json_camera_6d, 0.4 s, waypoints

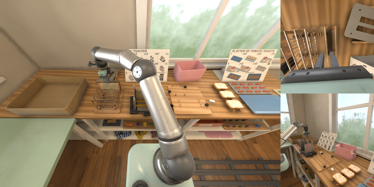R -256 -101 740, 0 64 77, -1 -77 64, 19. Base. Camera 1481, 0 -64 -77
{"arm": {"position": [-0.256, -0.101, 0.740], "rotation": [-1.000, 0.003, -0.005, -0.006, -0.767, 0.641], "gripper": 0.019}, "base": [0.000, 0.000, 0.000]}

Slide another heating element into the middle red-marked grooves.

{"arm": {"position": [-0.259, -0.074, 0.771], "rotation": [-1.000, 0.001, -0.003, -0.003, -0.769, 0.639], "gripper": 0.019}, "base": [0.000, 0.000, 0.000]}
